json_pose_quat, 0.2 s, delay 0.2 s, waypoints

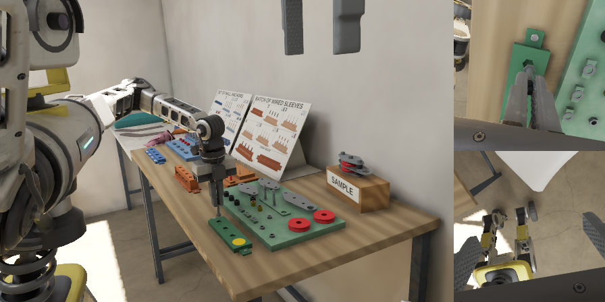R 398 -243 1310, 0 0 -100, 0 -100 0, 110. L 348 305 915, 0 1 -100, 97 23 0, 6. Base. Camera 244 -584 1308, 15 95 -27, 98 -18 -9
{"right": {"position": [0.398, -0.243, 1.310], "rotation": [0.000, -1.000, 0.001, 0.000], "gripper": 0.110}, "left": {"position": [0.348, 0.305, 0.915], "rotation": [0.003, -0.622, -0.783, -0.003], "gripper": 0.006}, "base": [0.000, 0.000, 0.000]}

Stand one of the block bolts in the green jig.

{"right": {"position": [0.397, -0.243, 1.310]}, "left": {"position": [0.348, 0.305, 0.909], "rotation": [0.003, -0.608, -0.794, -0.003], "gripper": 0.000}}
